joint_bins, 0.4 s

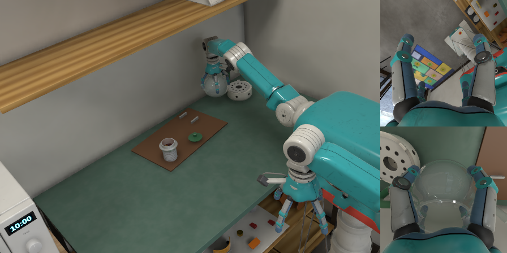R joints 10 115 -124 45 23 74 103, -64 -849 123, -2 0 -100, 85 -53 -2, 110, tips 0 -62 124, 62 0 124, 0 61 124, -61 0 124. L joints 113 39 -63 84 -65 109 -14, 417 71 342, -1 0 -100, 0 -100 0, 126, tips 0 73 123, 73 0 123, 0 -73 123, -73 0 123. Torso joints 427. Base. Camera 955 486 1109, -43 -69 -59, -79 60 -12

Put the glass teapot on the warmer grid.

129 129 132 129 122 127 131 193 128 128 128 128 128 128 128 128 128 128 128 128 127 127 127 125 127 128 125 255 128 128 128 128 128 128 128 128 128 128 128 128 128 69 130 122
